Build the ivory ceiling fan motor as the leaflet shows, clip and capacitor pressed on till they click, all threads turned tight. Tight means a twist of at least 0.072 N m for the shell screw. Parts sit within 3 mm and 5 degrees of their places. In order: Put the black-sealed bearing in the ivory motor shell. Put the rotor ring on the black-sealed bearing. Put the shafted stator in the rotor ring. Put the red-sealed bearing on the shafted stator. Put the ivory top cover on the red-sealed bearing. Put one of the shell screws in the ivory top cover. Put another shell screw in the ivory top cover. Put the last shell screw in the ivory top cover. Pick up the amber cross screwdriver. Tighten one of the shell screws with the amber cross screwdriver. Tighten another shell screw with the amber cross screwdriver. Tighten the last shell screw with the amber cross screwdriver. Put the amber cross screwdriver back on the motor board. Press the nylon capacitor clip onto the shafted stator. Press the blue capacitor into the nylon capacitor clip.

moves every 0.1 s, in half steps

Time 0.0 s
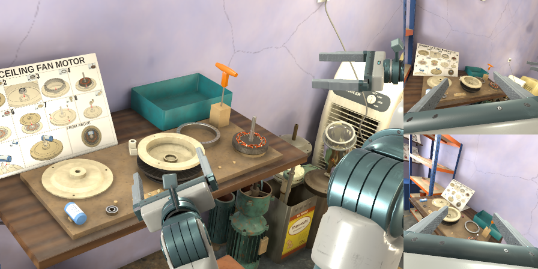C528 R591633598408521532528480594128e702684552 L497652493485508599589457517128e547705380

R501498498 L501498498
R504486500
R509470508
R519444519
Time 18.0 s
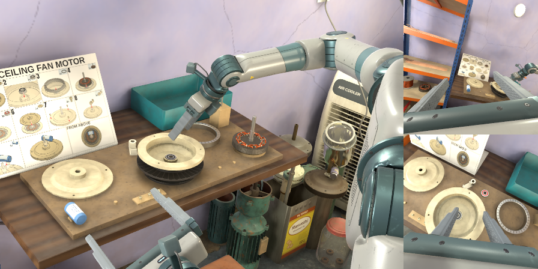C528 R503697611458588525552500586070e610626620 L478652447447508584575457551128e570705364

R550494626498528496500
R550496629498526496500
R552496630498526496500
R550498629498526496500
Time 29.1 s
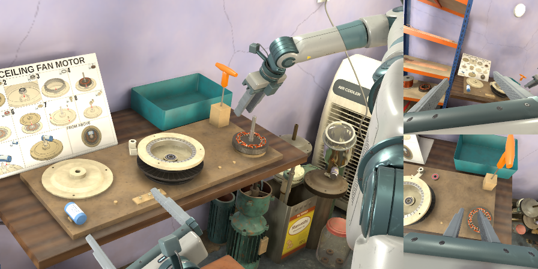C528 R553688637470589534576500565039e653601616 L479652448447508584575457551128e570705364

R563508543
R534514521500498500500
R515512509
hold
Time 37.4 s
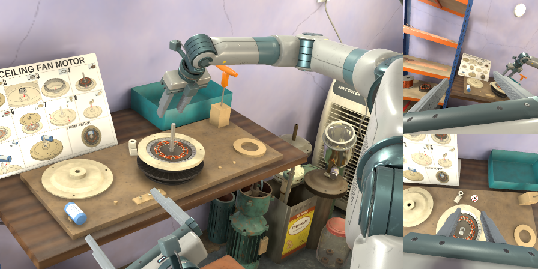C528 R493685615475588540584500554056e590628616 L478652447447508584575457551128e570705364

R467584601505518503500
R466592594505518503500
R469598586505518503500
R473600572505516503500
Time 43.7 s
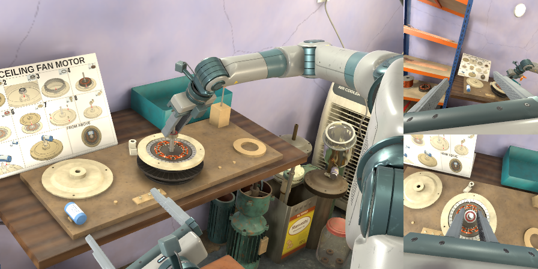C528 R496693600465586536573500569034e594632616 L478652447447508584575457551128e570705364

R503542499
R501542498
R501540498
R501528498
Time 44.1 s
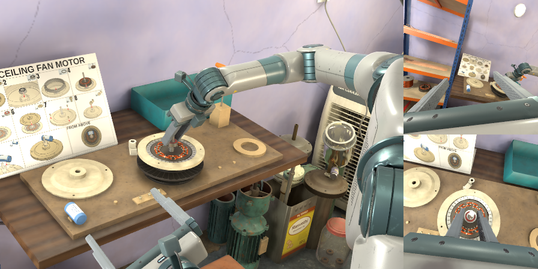C528 R496700600465586537573500568034e594635615 L478652447447508584575457551128e570705364

hold
hold
hold
hold
R501498498500500500521
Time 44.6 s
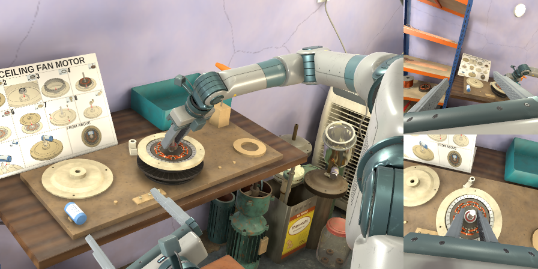C528 R496702600465586536573500569034e594636615 L478652447447508584575457551128e570705364

hold
hold
hold
R505486496
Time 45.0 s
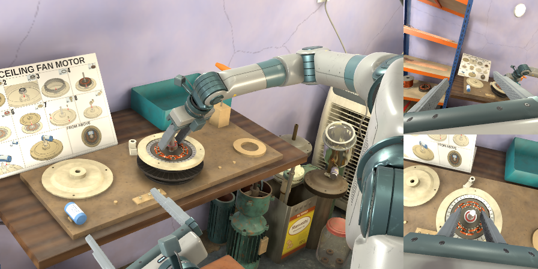C528 R496702600465586536573500569055e594636615 L478652447447508584575457551128e570705364

R512468488e498486503
R519440481502500501515e498470508
R526412473e501464510
R519388472500494500500e500456512
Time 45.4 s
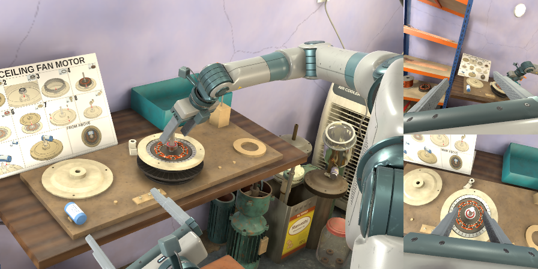C528 R498693597465586537573500569070e595633616 L478652447447508584575457551128e570705364

R506374475500486500500e497454510
R474384473500478500500e475456503
R434414462500474500500
R399448450502472501500
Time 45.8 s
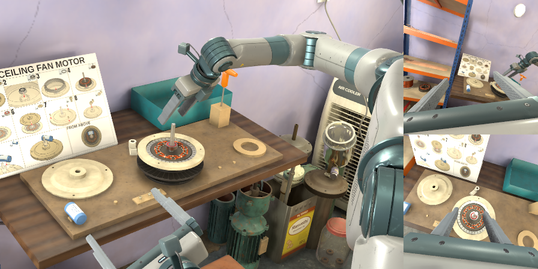C528 R495677593461586533566500575070e592626617 L479652447447508584575457551128e570705364

R379476445502474501500
R372492441502474501500
R372500441502476501500
R371506443501476503500
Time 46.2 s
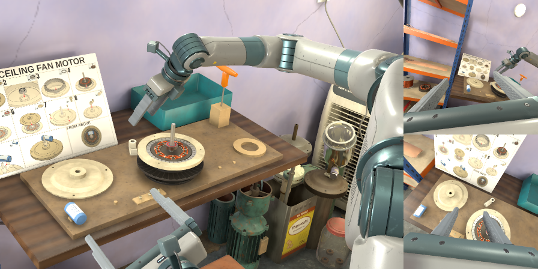C528 R475675585457586528554500584070e575627611 L478652447447508584575457551128e570705364

R372512446501476503500
R374528454501474503500e414514445
R377546463501474503500e423516446
R387568478501474503500
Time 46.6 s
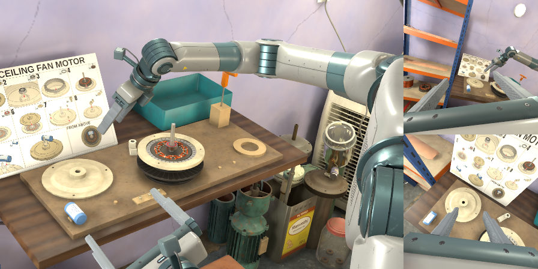C528 R452680577453586521540500592070e560629603 L478652447447508584575457551128e570705364

R399586493501474505500
R409598503501476505500
R418604511501476505500
R432602512501480503500
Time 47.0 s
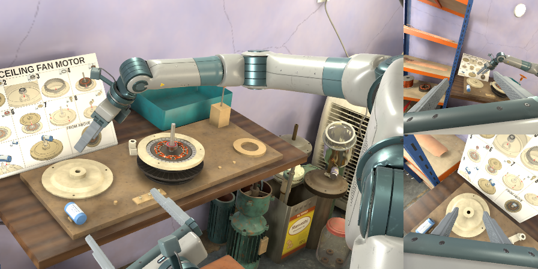C528 R437695577450585514527500596070e552635595 L478652447447508584575457551128e570705364

R452596510501486503500
R473584507501492503500
R490574505
R498554503
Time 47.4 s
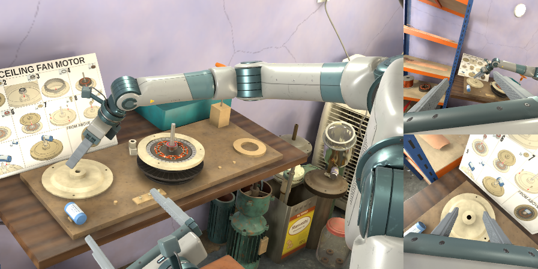C528 R431708578449585512523500597070e549641589 L478652447447508584575457551128e570705364

hold
R503512499
hold
hold
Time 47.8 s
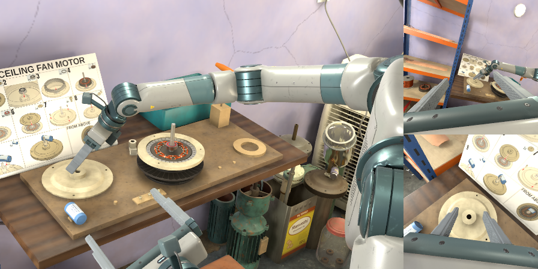C528 R431712578448585512522500597070e549644588 L478652447447508584575457551128e570705364

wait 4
R502498501
hold
hold
R503498499
hold
hold
R500510496
R500524493
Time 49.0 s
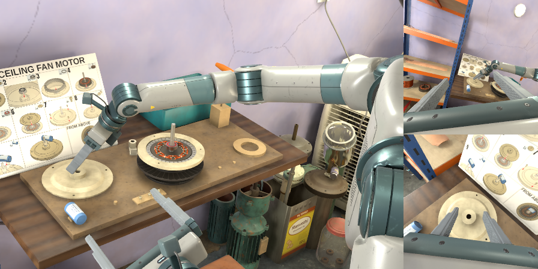C528 R431712578448585512523500597070e549644588 L478652447447508584575457551128e570705364

R500534493
R500534496
R500522500
hold
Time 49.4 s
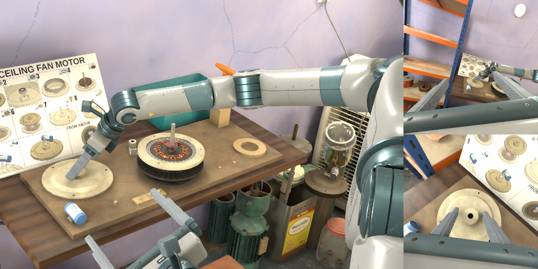C528 R431718577448585512523500597070e549646586 L478652447447508584575457551128e570705364

R503502499
hold
R503498499500500500463
hold
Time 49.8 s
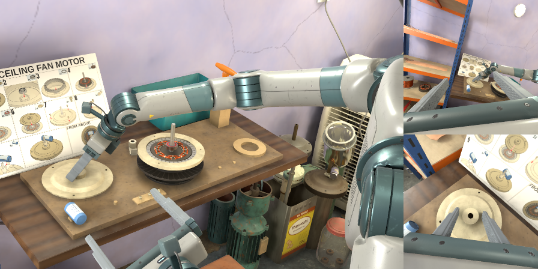C528 R431718577448585512522500597050e549647586 L478652447447508584575457551128e570705364

hold
hold
R503494499
R503476499
R503450499500502500500
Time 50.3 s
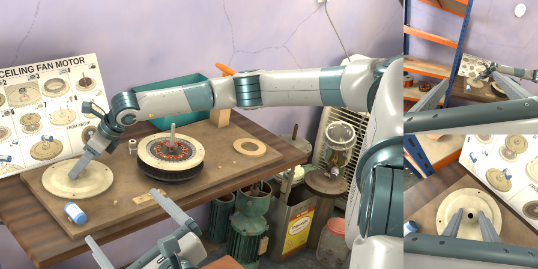C528 R431718577448585512523500597044e549647586 L478652447447508584575457551128e570705364

R500412500500506500500
R503382502500510500500
R511364505502514501500
R525358508502516501500e504434533
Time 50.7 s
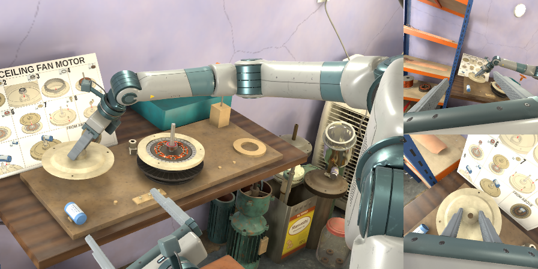C528 R432700578449585515528500596044e548640590 L478652447447508584575457551128e570705364

R552368518499518502500
R581382528499518502500
R606404537500518500500
R622422541500518500500
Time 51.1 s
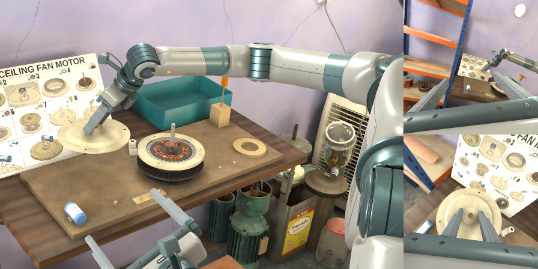C528 R444682582450584520538500593044e555631599 L478652447447508584575457551128e570705363

R630432544500516500500
R635438544500516500500
R635440544498516499500
R635442544498518499500
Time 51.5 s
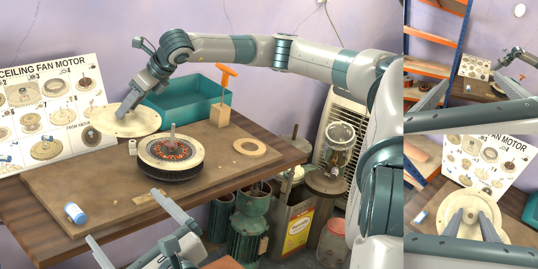C528 R463674588452584524545500589044e571627609 L478652447447508584575457551128e570705363

R635442544500518500500e601464550
R635444544501518498500e603460546
R635460544501518498500
R627486542499520497500
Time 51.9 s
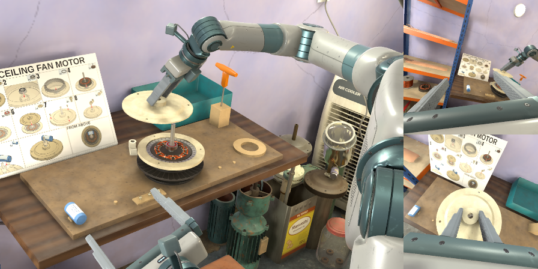C528 R487665597455584529555500584044e588621617 L479652447447508584575457551128e570705364

R595530529500518500500
R555564517500516500500
R522576506
R507568500
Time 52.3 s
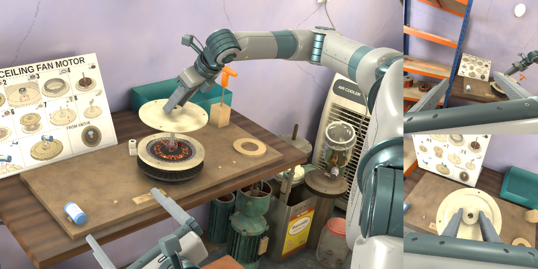C528 R496675600458585533561500579044e598623619 L479652448447508584575457551128e570705364

R504554498
R505542496
R504526498
hold
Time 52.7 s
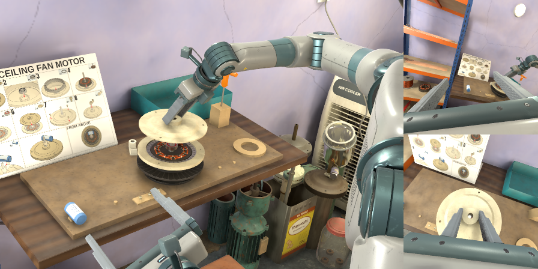C528 R496681600458585533562500579044e599626619 L479652447447508584575457551128e570705364

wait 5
R502494497
R500494496
hold
hold
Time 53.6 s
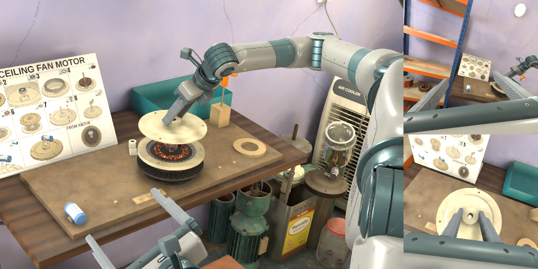C528 R496682600458585533561500579044e599627619 L478652448447508584575457551128e570705364

R502494497
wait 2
R504502498
R505510496
R505518496
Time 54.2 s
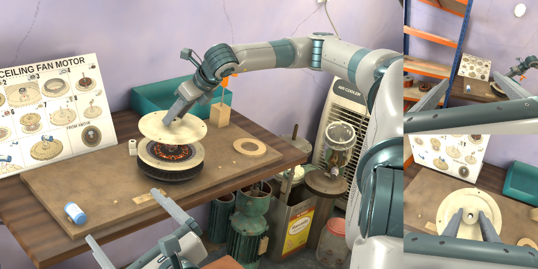C528 R496683600458585533561500579044e599627619 L478652447447508584575457551128e570705364

R503522495
R502530497
R502536497
R502544497e496512495
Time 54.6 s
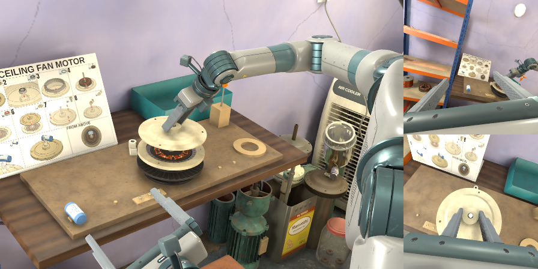C528 R496688599458585533561500579044e599629618 L478652447447508584575457551128e570705364

R502546497
R504542498
R504536498
R504530498
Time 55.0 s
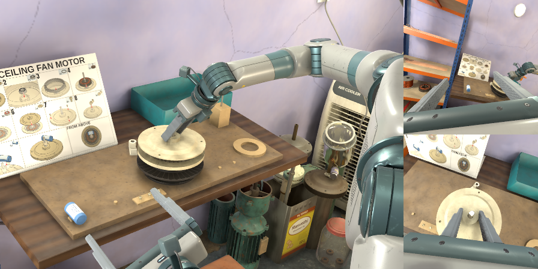C528 R496695599458585533561500579044e599631617 L478652447447508584575457551128e570705364

R501526498
hold
R501506498
hold
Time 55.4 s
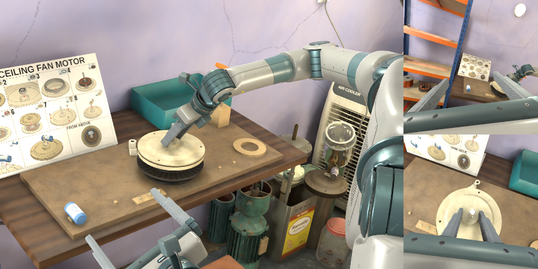C528 R496700599458585533561500579044e599633617 L478652448447508584575457551128e570705364

hold
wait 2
R504498498
R504500498
R503502499
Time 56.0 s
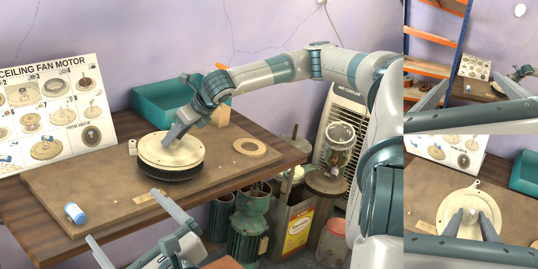C528 R496700599458585533561500579044e599633617 L478652447447508584575457551128e570705364

R501500498
hold
hold
R502496497
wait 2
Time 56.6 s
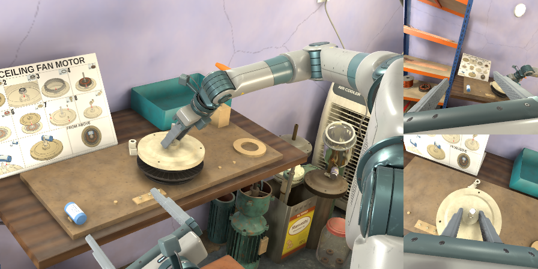C528 R496701599458585533561500579044e599634617 L478652447447508584575457551128e570705364

R501498498500500500519
hold
hold
hold
R506488494
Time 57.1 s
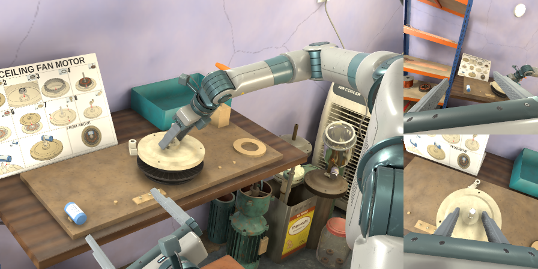C528 R496701599458585533561500579063e599634617 L479652447447508584575457551128e570705364

R514468488
R526446469501496498500
R538432446499492495500
R541446413497482486500
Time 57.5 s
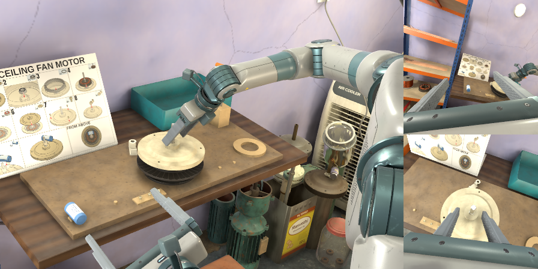C528 R499694596458585532560500580063e600631618 L478652447447508584575457551128e570705364

R540478384495470478500
R534512364493458470500e441506485
R523532355491452464500e422514478
R503546359491448462460
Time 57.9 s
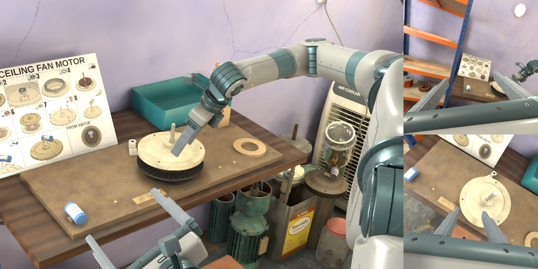C528 R505693576465591521543495590063e593631616 L479652447447508584575457551128e570705364

R476552371489446461460
R442558395489446461469
R414558422490448463500
R398560452490450466500
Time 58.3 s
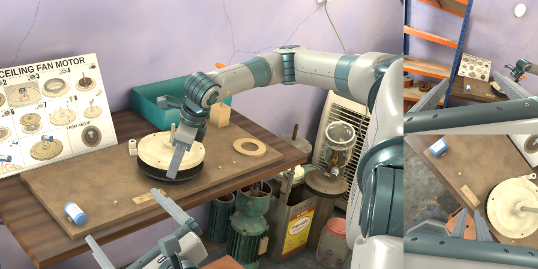C528 R497703558482598508513494599021e574636608 L478652447447508584575457551128e570705364

R394564478491452469500
R409564499493460473500
R436560513494470480500
R465546516496482488500
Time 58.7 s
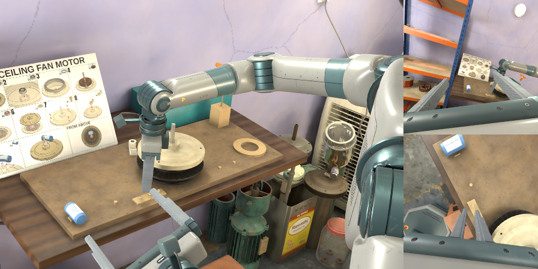C528 R482713556498600501489499599021e557639597 L478652447447508584575457551128e570705364

R486526512498490496500
hold
hold
hold
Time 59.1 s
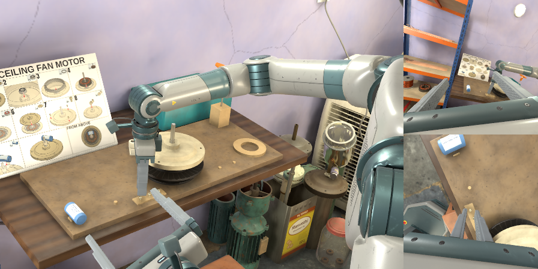C528 R480717558500600499485501599021e555640596 L479652447447508584575457551128e570705364

hold
hold
hold
R502500501
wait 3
